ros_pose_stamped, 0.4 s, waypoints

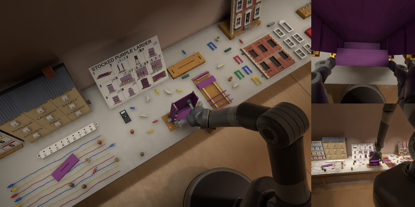R 556 -234 92, 37 -20 -91, -45 -89 2, 122, tips 0 -76 176, 30 99 175, 0 69 178, -30 98 175. Base. Camera 483 228 1300, 21 -33 -92, -84 -54 0
pose: {position: {x: 0.5565, y: -0.2338, z: 0.0923}, orientation: {x: 0.950, y: -0.225, z: 0.209, w: 0.058}}
gripper: {position: 0.1218}
thumb: {thumb_x: 0.0000, thumb_y: -0.0760, thumb_z: 0.1763}
index: {index_x: 0.0303, index_y: 0.0985, index_z: 0.1750}
middle: {middle_x: 0.0000, middle_y: 0.0691, middle_z: 0.1782}
ring: {ring_x: -0.0303, ring_y: 0.0980, ring_z: 0.1752}
base: {forward: 0.0000, left: 0.0000, turn_left: 0.000}

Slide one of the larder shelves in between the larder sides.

pose: {position: {x: 0.5566, y: -0.2336, z: 0.0925}, orientation: {x: 0.951, y: -0.223, z: 0.208, w: 0.058}}
gripper: {position: 0.1311}
thumb: {thumb_x: 0.0000, thumb_y: -0.0814, thumb_z: 0.1771}
index: {index_x: 0.0303, index_y: 0.0975, index_z: 0.1760}
middle: {middle_x: 0.0000, middle_y: 0.0748, middle_z: 0.1781}
ring: {ring_x: -0.0303, ring_y: 0.0980, ring_z: 0.1765}
base: {forward: -0.0002, left: 0.0000, turn_left: 0.000}
